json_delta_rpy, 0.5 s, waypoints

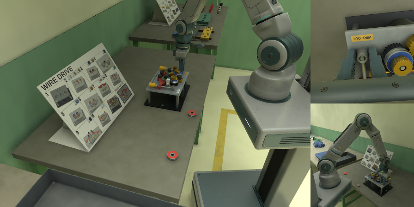R 340 -336 106, 1 0 -100, 35 94 0, 21. Base. Camera 512 746 677, -3 -81 -58, -100 4 -1

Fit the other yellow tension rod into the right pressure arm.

{"arm": {"position": {"x": 0.9, "y": 0.1, "z": 49.4}, "rotation": {"roll": 0.0, "pitch": 0.3, "yaw": 0.0}}, "base": {"forward": 0.0, "left": -0.1, "turn_left": 0.0}}
